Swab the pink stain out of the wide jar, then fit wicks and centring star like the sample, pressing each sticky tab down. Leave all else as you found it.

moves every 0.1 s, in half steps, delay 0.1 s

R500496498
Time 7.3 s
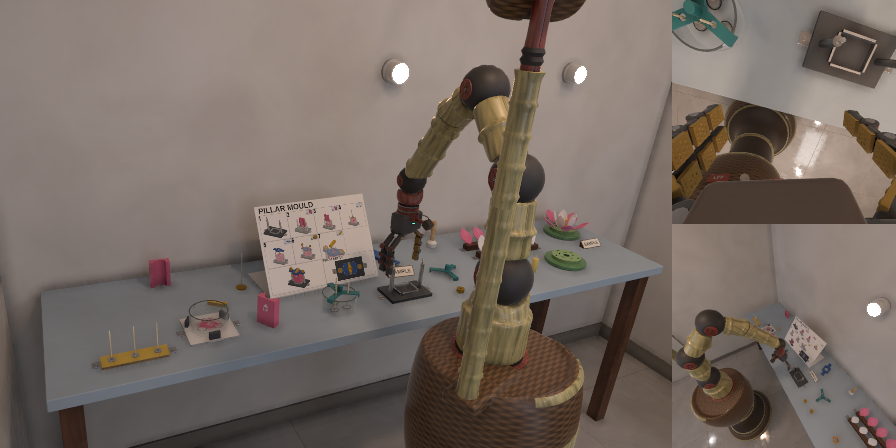C522 R563691643500600500570500571132e588544577

B502499500
B508496500
B516492500
R500500502 B524489499
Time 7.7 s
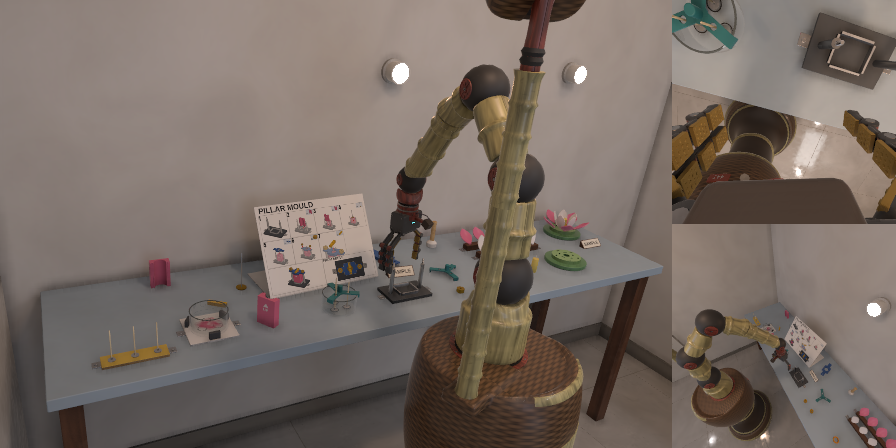C522 R562691645500600500570500571132e587544580

B530485499
B536482499
B540480500
B542480499
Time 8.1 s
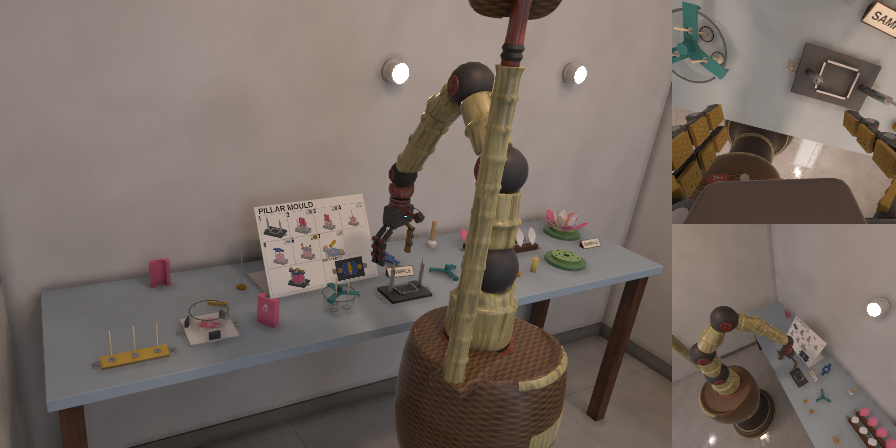C522 R557691660500600500570500571132e582544595

B542480499
B541480499
B538482500
B533484499
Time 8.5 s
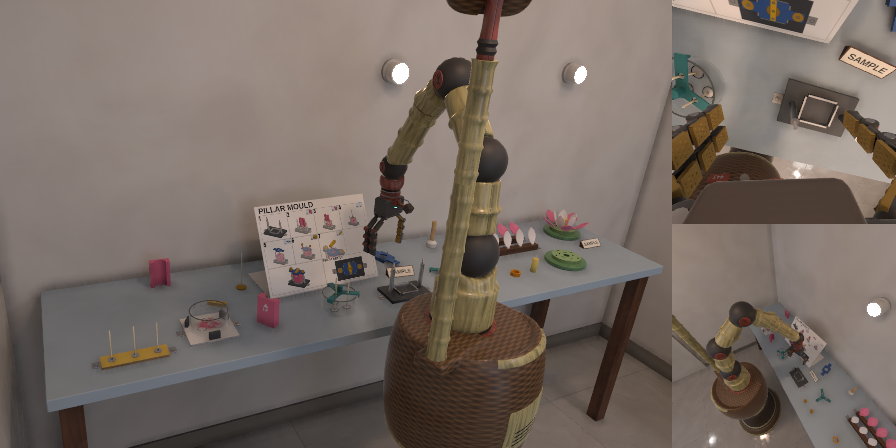C522 R551691678500600499571500571132e576544611

B527487499
B520490500
B511495500
hold
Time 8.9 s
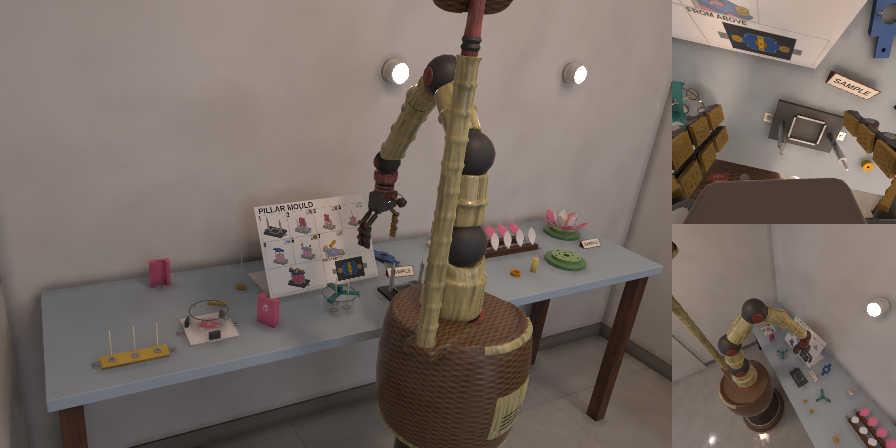C522 R548691687500600499571501571132e573544620

hold
hold
hold
hold
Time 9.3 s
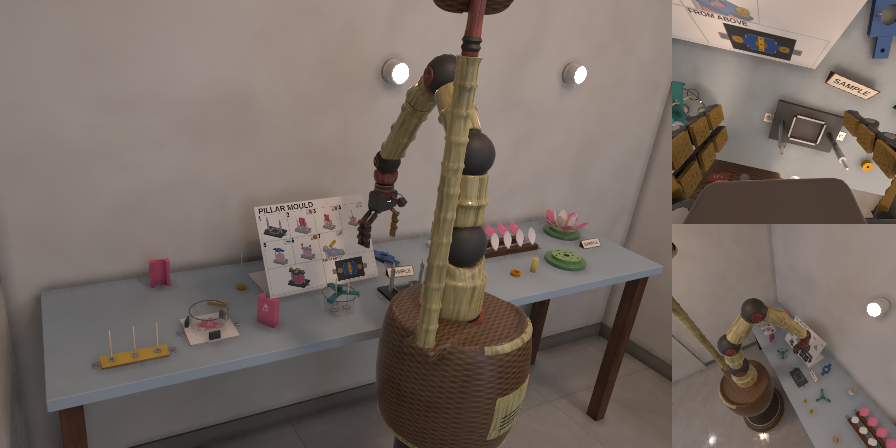C522 R548691686500600500571500571132e573544620

R507498507500500500460
R520496515500500500460
R538496534500500500460
R553498552
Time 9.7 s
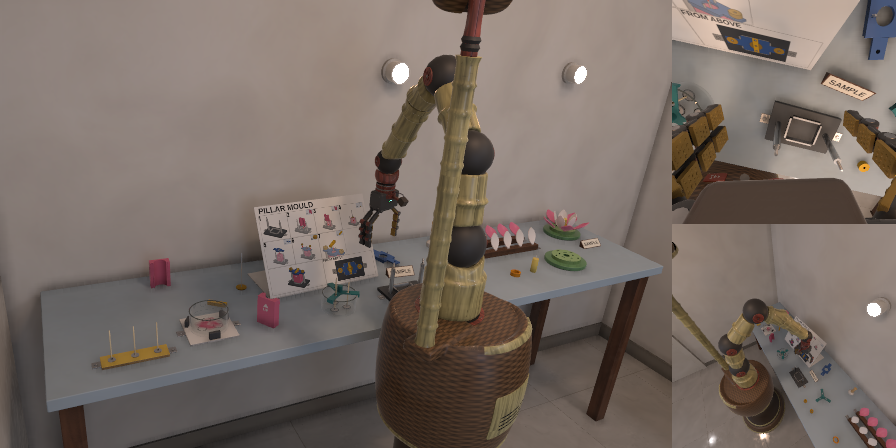C522 R552691690500600499571500571130e574545622

R567500566500500500460
R576500576502500500460
R579500580502500498460
R579498580502500498460
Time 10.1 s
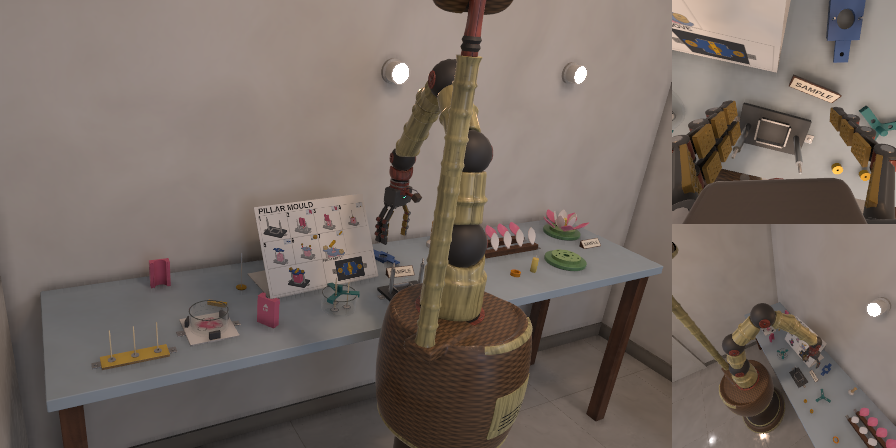C522 R566692705499600499571501571099e580549632

R577498580502500498460
R575498582502500498460
R573498585502500498464
R570498589
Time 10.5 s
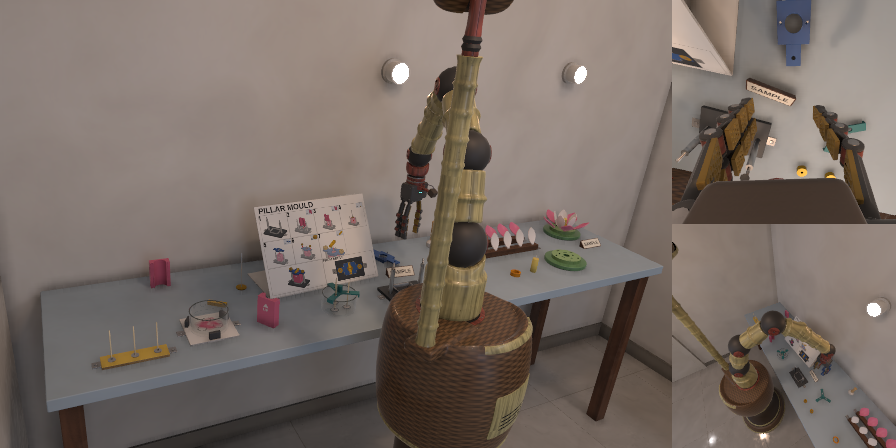C522 R581692722499600499571501571062e586555642

R566500588
R562498590
R559498593
R557498595
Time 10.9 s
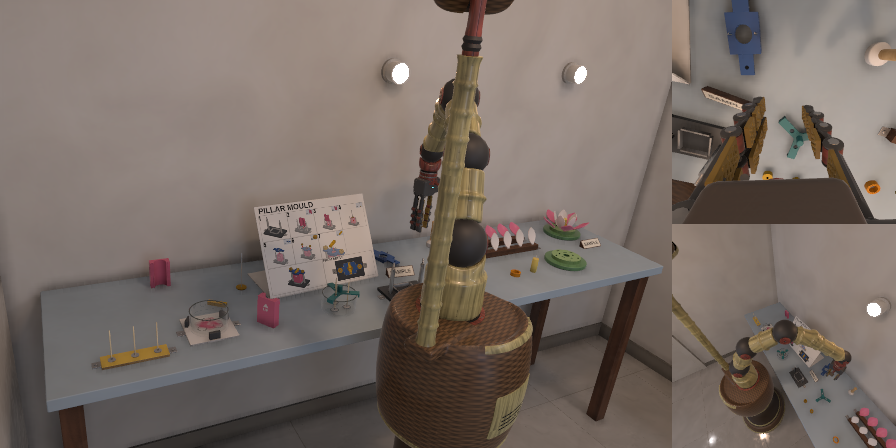C522 R594693742499600499571501571044e592564654

R553498596
R551498596
R551498598502500498500
R549500596
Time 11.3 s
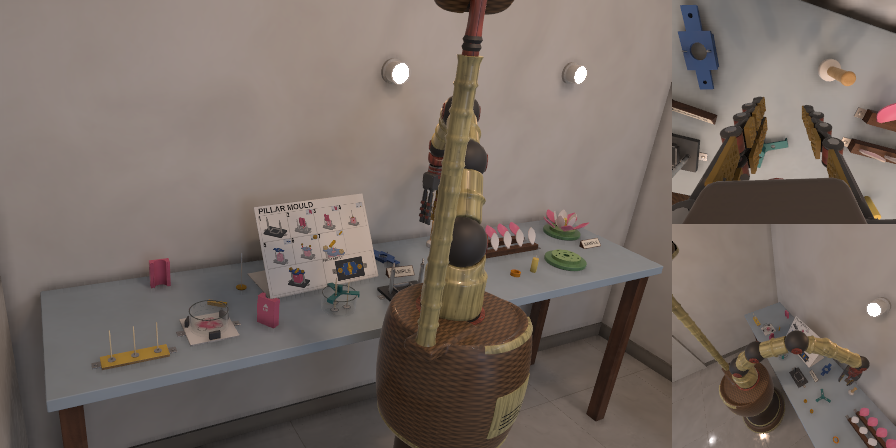C522 R605693762500600499571501571044e597578667

R546498587
R538498574
R527496552
R516496531
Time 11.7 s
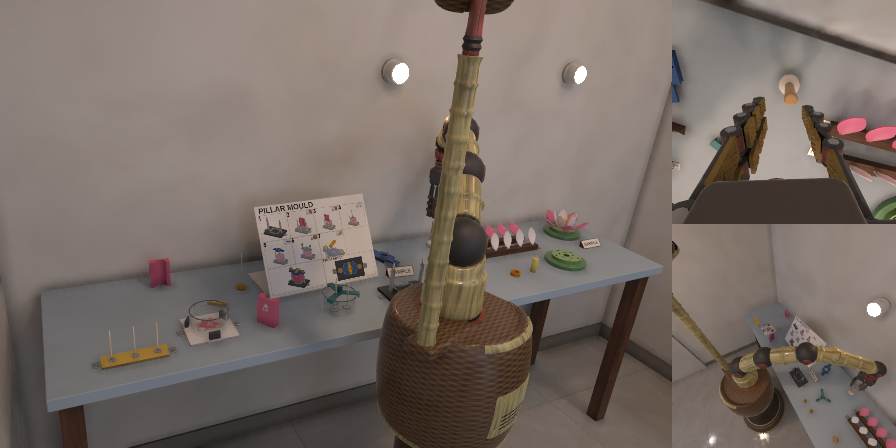C522 R613694778500600499570501571044e601594677

R506494513
hold
hold
hold
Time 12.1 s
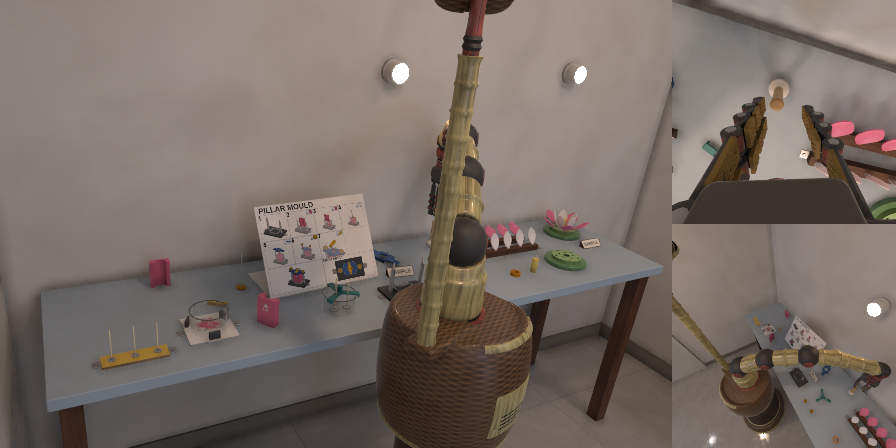C522 R614694780500600500570500571044e602596679

R501498496
hold
hold
R499492494
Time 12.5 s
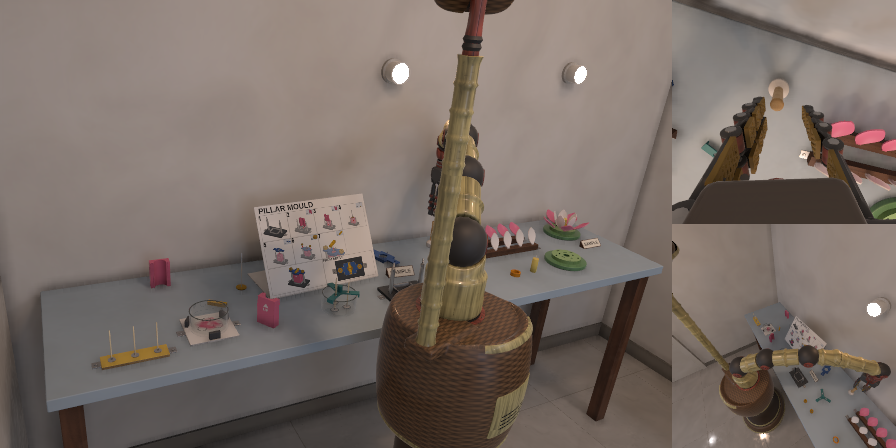C522 R614694780500600500570500571044e602596679

R499492492
hold
hold
hold
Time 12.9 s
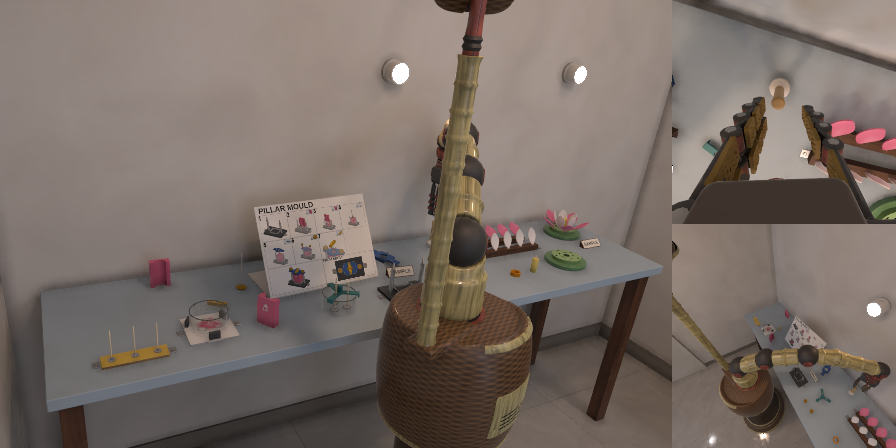C522 R614693779500600500570500571044e602595678

R495506493500498500488
R487518490
R487542490
R493558493
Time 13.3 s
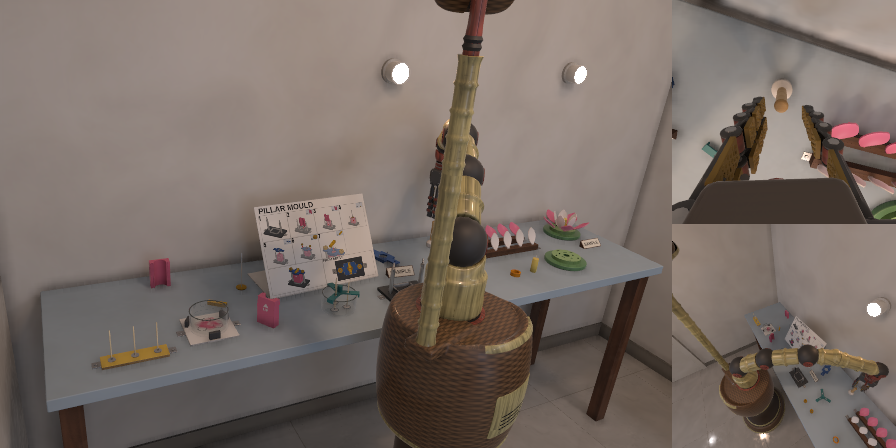C522 R612698779500600500570500572040e601596678

R499572496
R501570496
R501556496
R501534496
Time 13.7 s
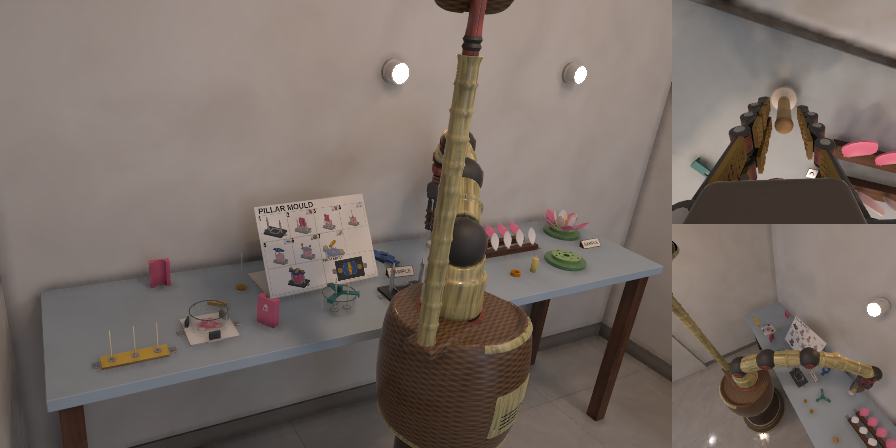C522 R612712778500600499570501572032e601603681

R501512496
hold
hold
R498496498500500500468
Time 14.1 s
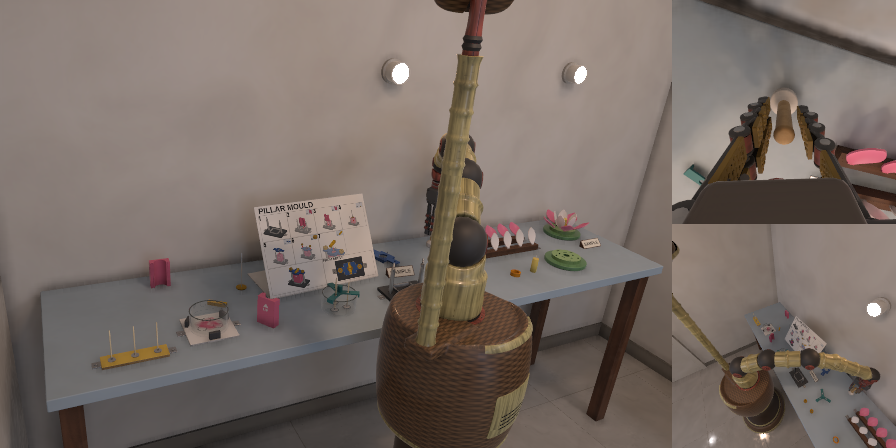C522 R612714778500600500570500572032e601604681

hold
hold
hold
hold
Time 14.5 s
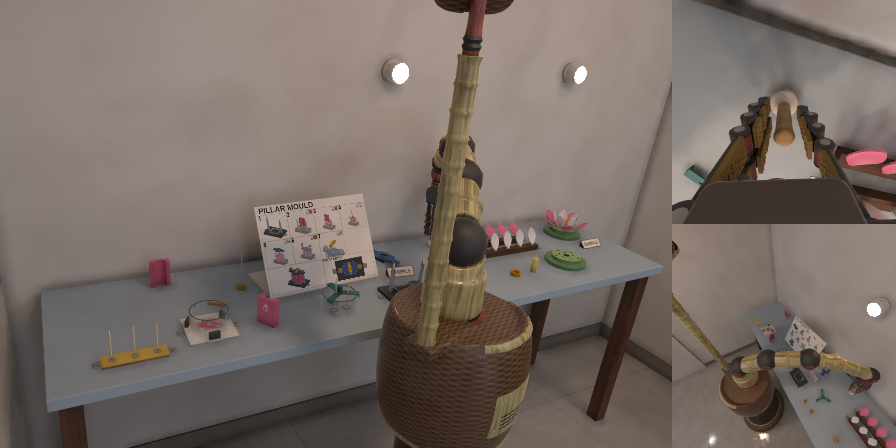C522 R612715779500600499570500572027e601605681

hold
hold
R501496496
hold
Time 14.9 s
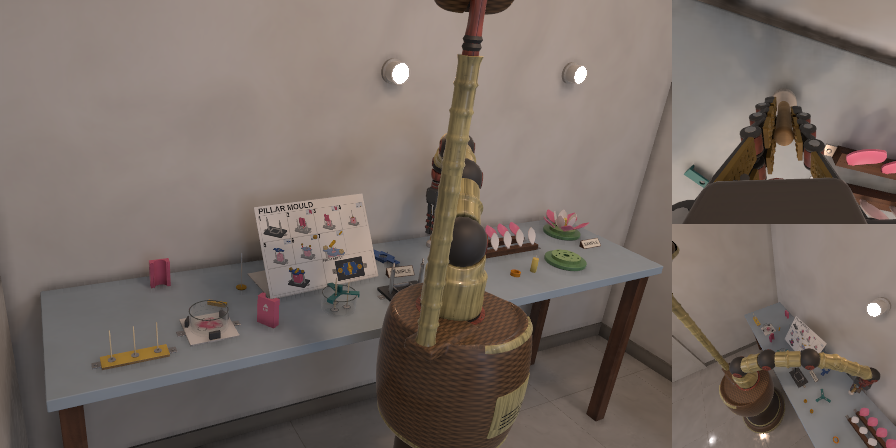C522 R612715779500600499570500572015e601605681

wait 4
R500494498
hold
hold
R499494496
hold
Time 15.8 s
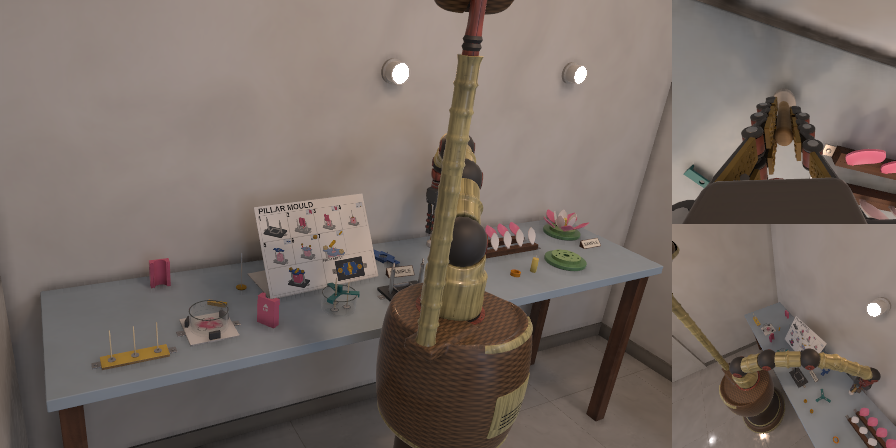C522 R612715779500600499570500572014e601605681

hold
R501484496
R499468494
R496442487
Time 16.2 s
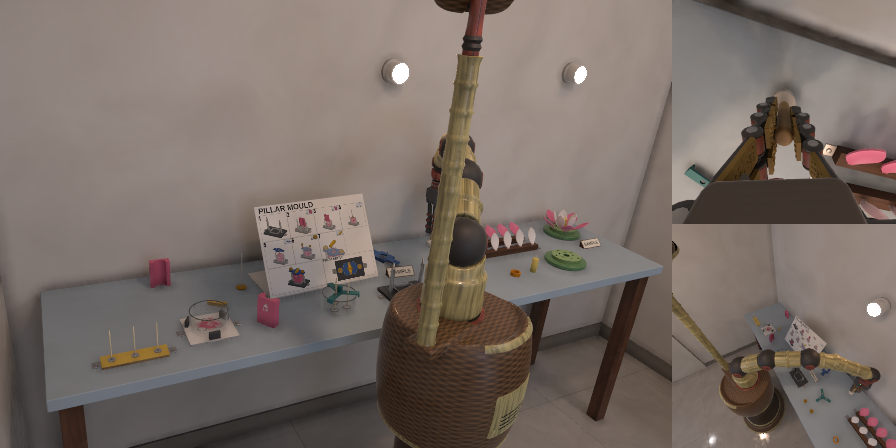C522 R612713779500600500570500572014e601603681

R488424472
R475416448
R462424424
R453442408
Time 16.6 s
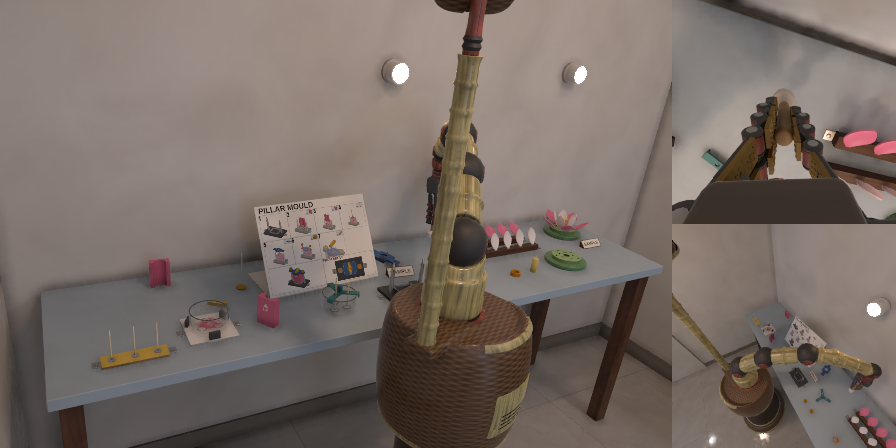C522 R609699772500600500570500572013e598585672

R447456402
R446474397
R446482395
R447488393
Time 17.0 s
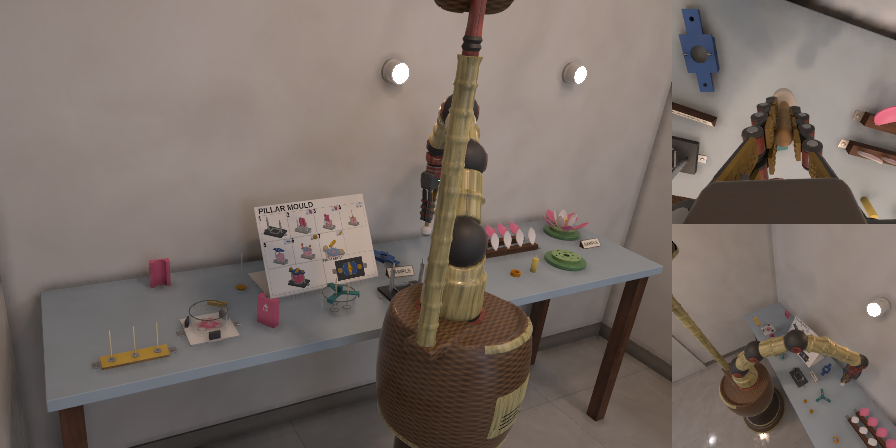C522 R598692752500600501570499572013e593568658

R447488393
R445488393
R443490393
R440490396
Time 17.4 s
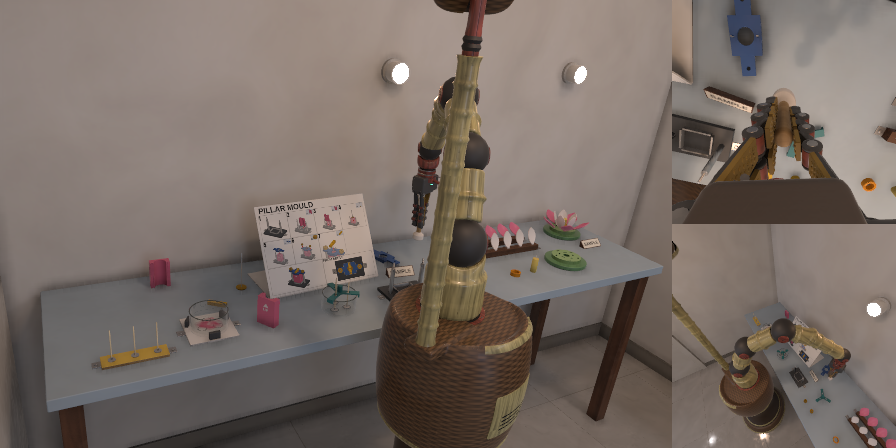C522 R587690731501600500570499571013e588556644

R438490400
R431488403
R427488407
R422488412
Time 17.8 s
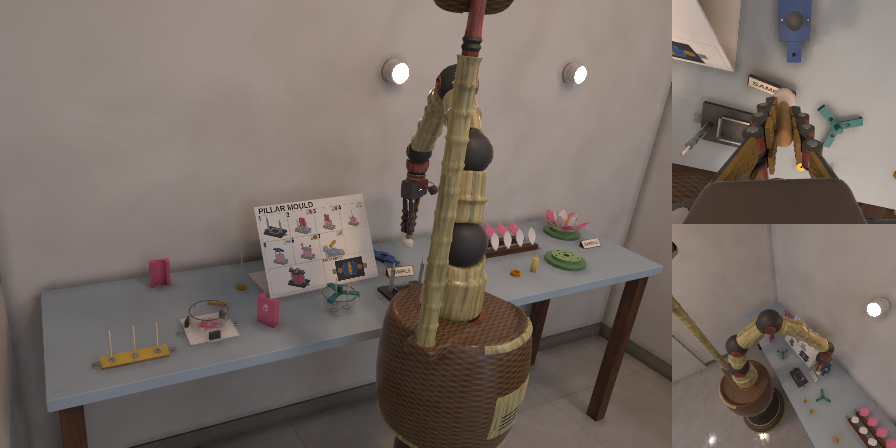C522 R574689711501600500570499571013e582548631

R417490415
R412490421
R408490424500500502500
R403488430
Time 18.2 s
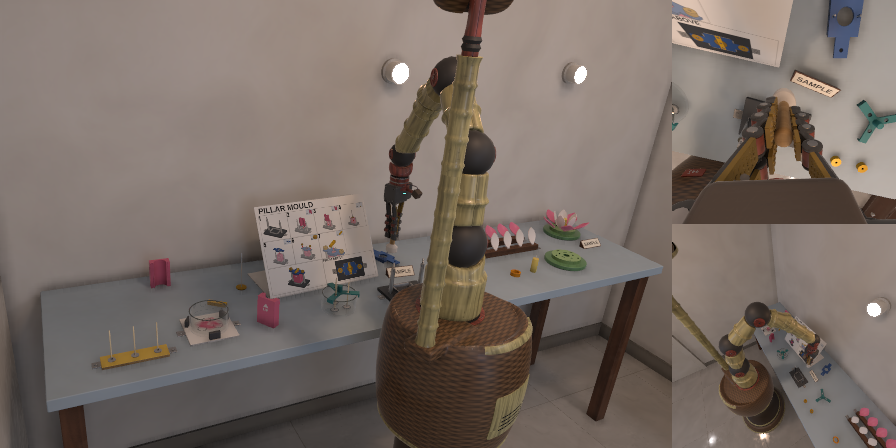C522 R557687695501600500570499571013e576544620

R401488431
R400488433
R402488433
R402490433
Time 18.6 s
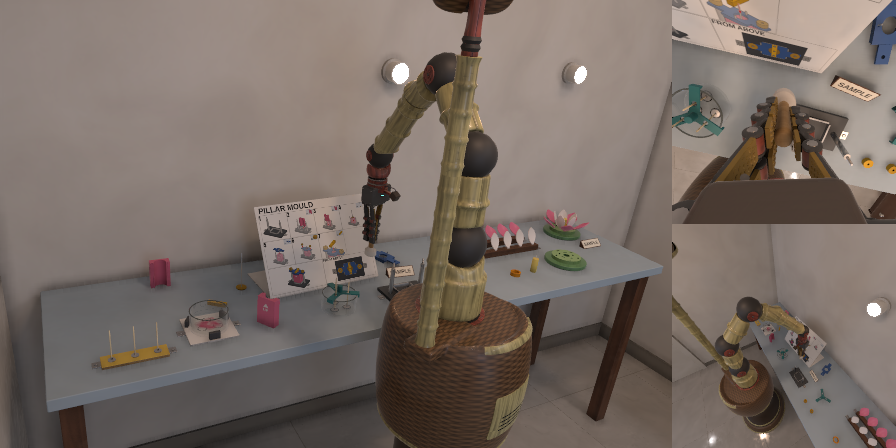C522 R538685681501600501570499571013e570542613

R402488433
R400488433
R400488433
R400490435
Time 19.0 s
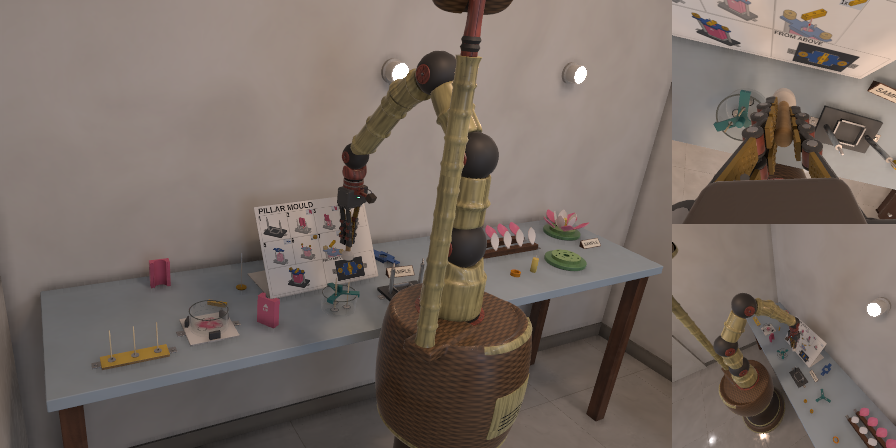C522 R518684668501600501570499571013e564541607

R402490435
R402488435
R402488433
R400488435
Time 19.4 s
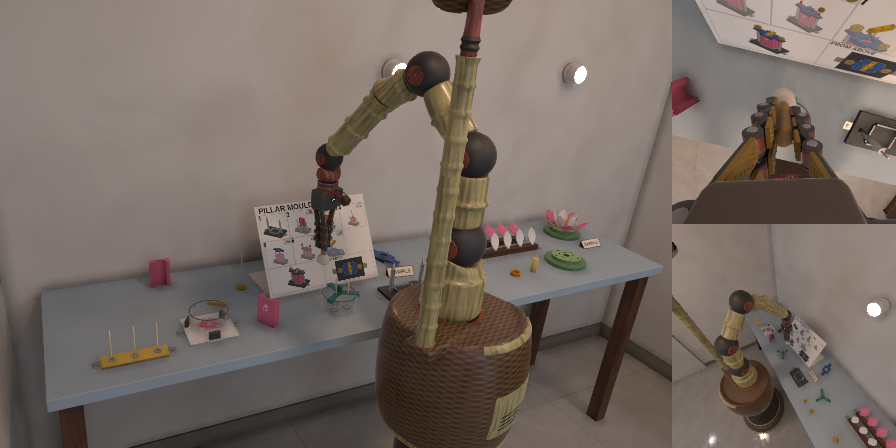C522 R499682654501600501570498571013e556542603

R400488435
R402488435
R402490433
R402488435
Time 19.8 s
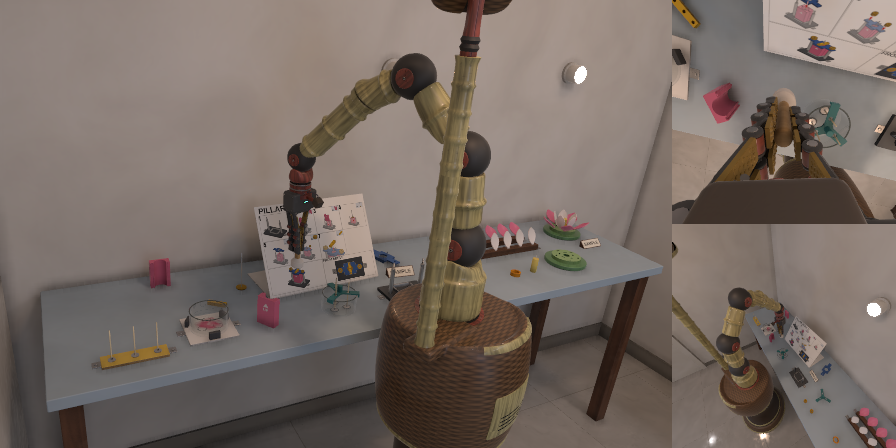C522 R479681641501600501570499571013e547544599

R402488435
R402490435
R402496433
R402500435
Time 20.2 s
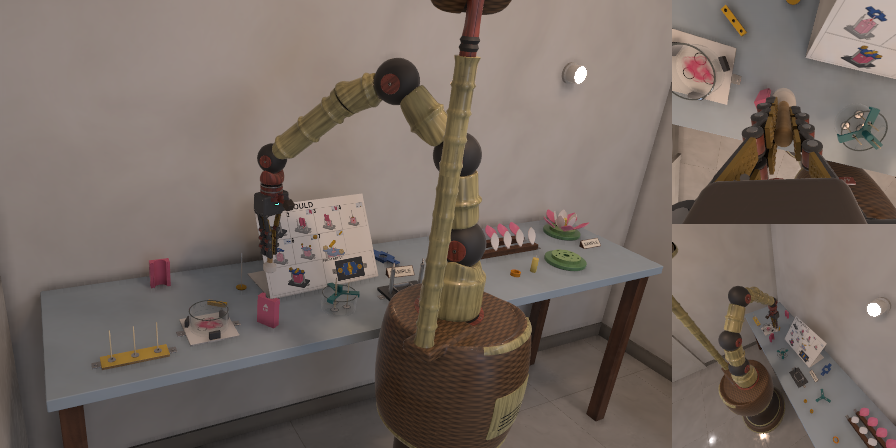C522 R459679628501600501570499571013e536548596

R402506435
R404518436
R408530438
R415548443
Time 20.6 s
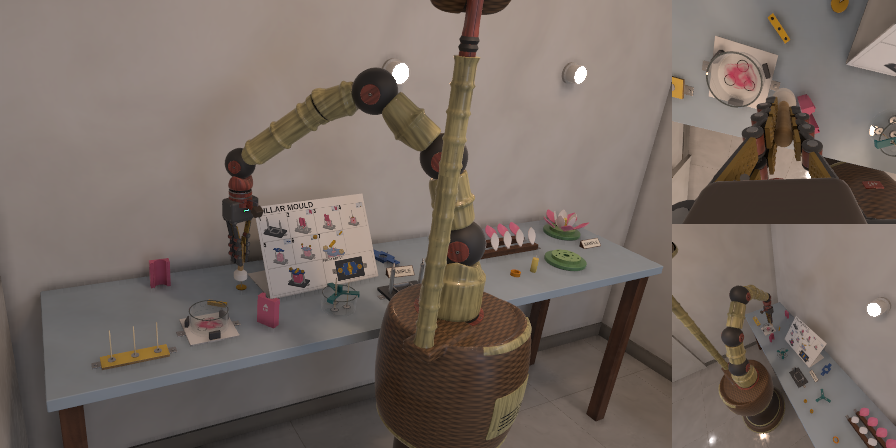C522 R440682614502600501570498571013e523556592

R425564449
R443582460
R460592472
R480586487
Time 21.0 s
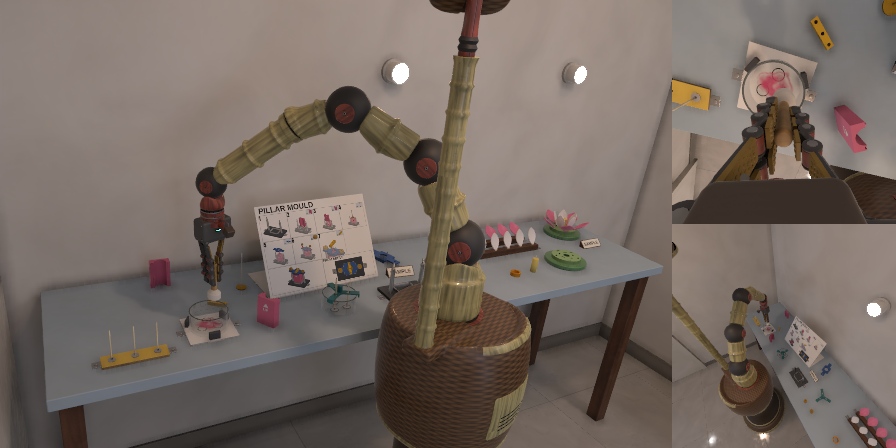C522 R425696605502600501570498571013e509568590

R493570495
R498542500
R502524500
R502508500500500502500
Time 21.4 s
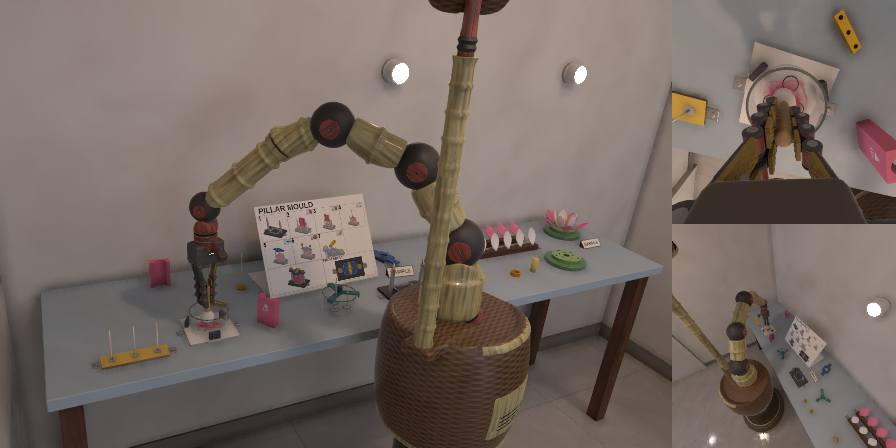C522 R423710604501600500570499571013e505574590

hold
hold
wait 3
R506496503
hold
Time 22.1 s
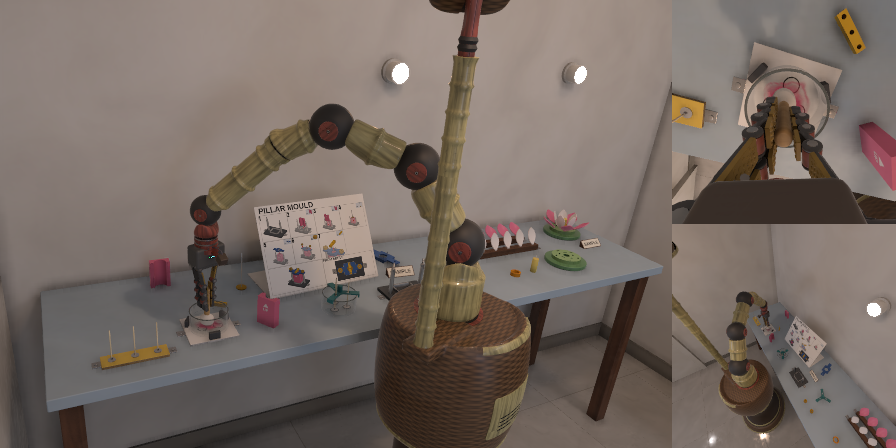C522 R423711604500600500570500571013e505574590

hold
R504496501
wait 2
R503498496
R501500490
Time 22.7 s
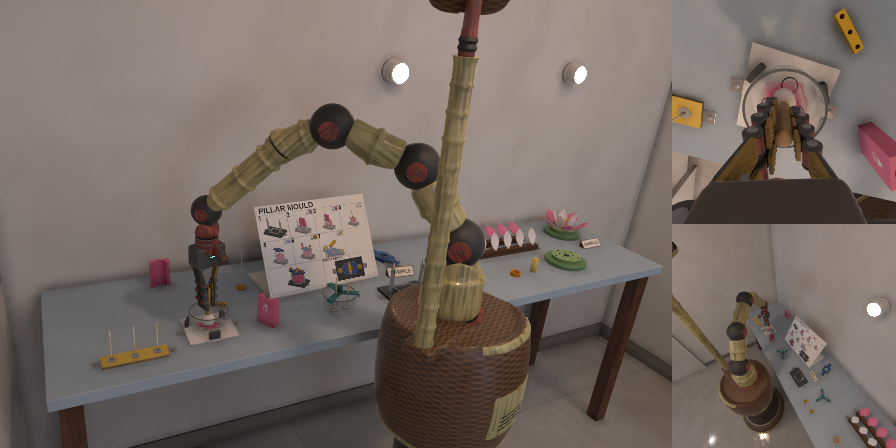C522 R424711604500600500570500571013e505574591

R503504482
R510504483
R522506489
R530504502
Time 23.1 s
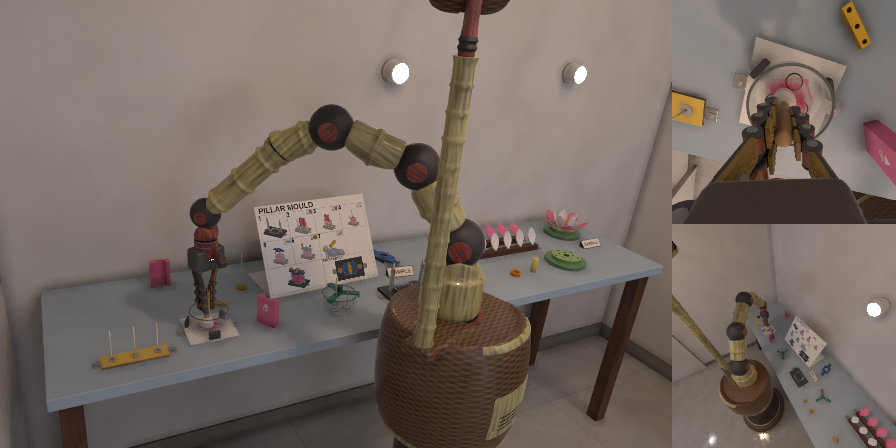C522 R424712601500600500570500571013e505574589

R532506515
R526506530
R513506538
R494506542
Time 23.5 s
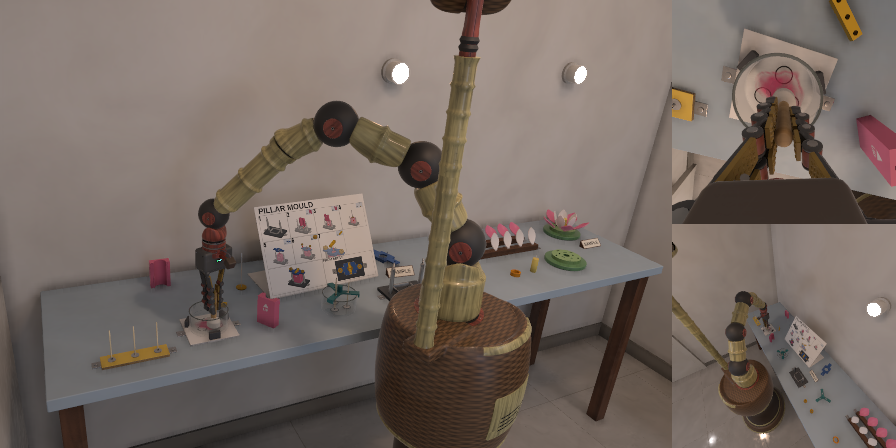C522 R429712604500600500570500571013e507573592

R479506535
R465506521
R461506503
R462504484
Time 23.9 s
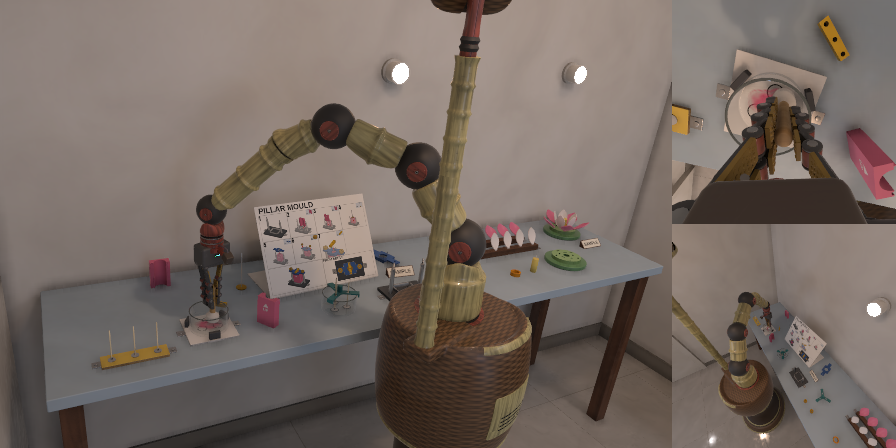C522 R424712610501600500570500571013e503577594

R470504469
R484504457
R501504454
R519504454
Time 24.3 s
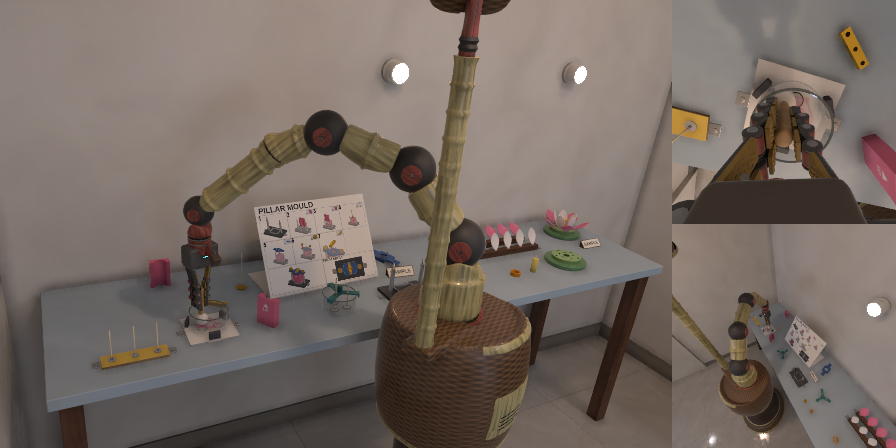C522 R418712604500600501570499571013e501578590

R534504462
R544504476
R550504491
R551506507
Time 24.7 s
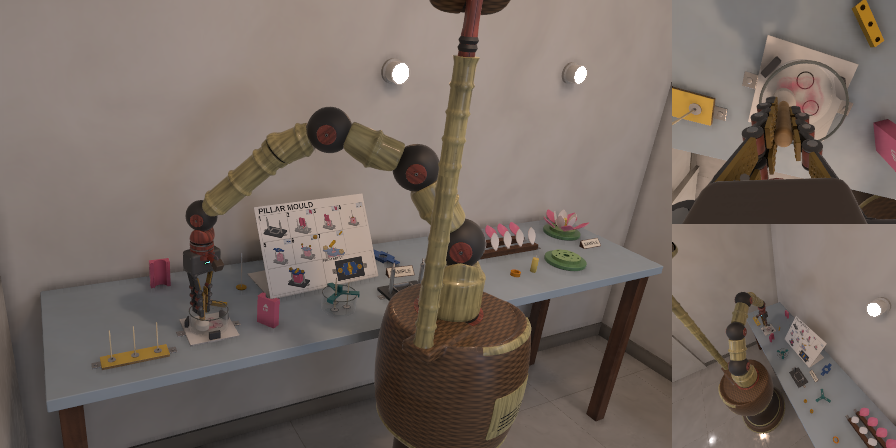C522 R423712598499600500570500571013e505574588

R546506521
R535506535
R520506543
R503506547
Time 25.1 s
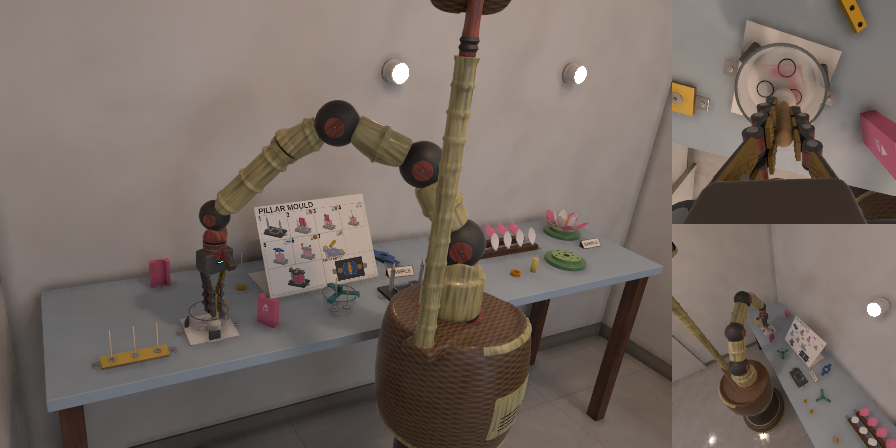C522 R430712602500600500570501571013e508572591

R488506543
R473506534
R465506521
R459506504
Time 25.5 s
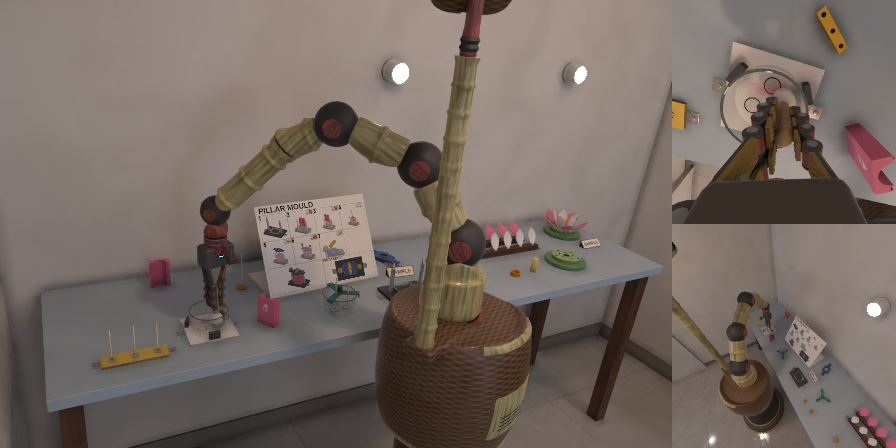C522 R427712610500600500570500571013e505575594

R459504488
R468504471
R479504461
R497504453
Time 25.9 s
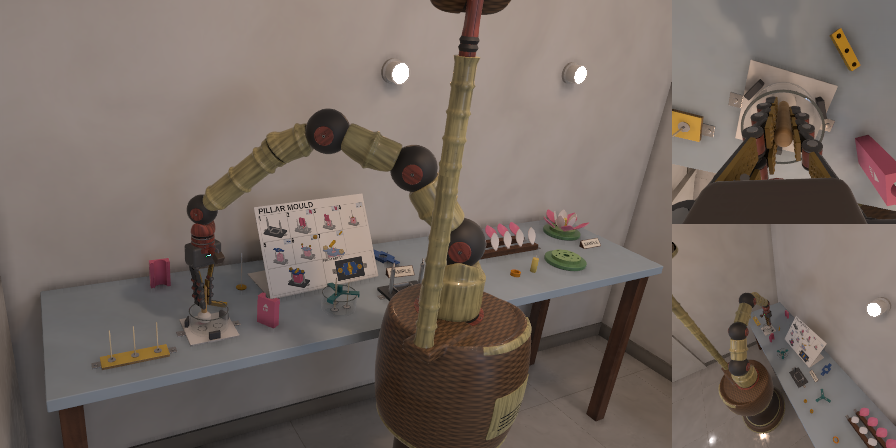C522 R419712607500600500570499571013e501579591

R513504453
R528504460
R540504471
R548504487
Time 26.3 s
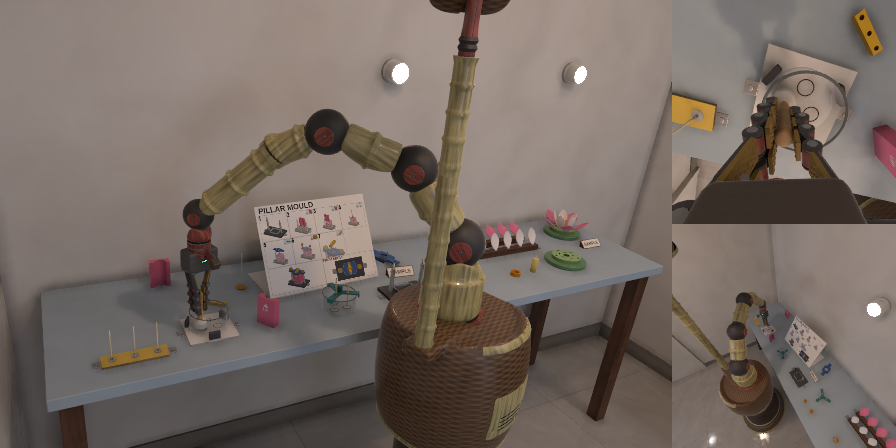C522 R420712599500600501570500571013e503576588

R552506501
R548506519
R540506532
R524506542
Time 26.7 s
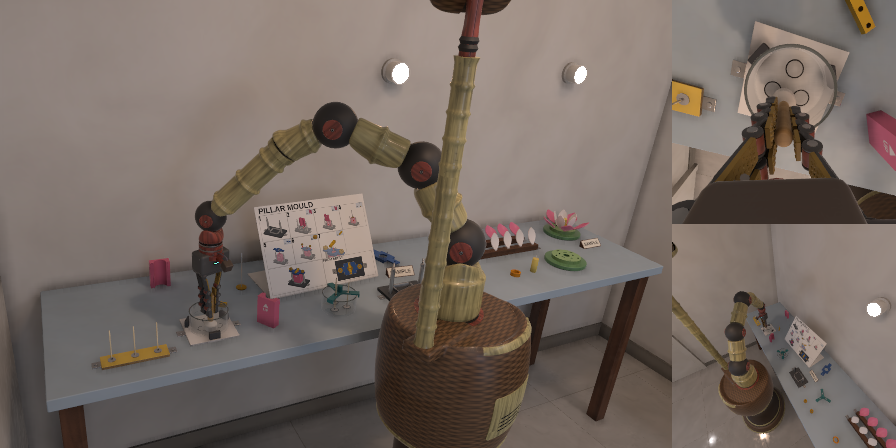C522 R429712600499600500570501571013e508572589

R510508546
R491506545
R476506537
R464506523
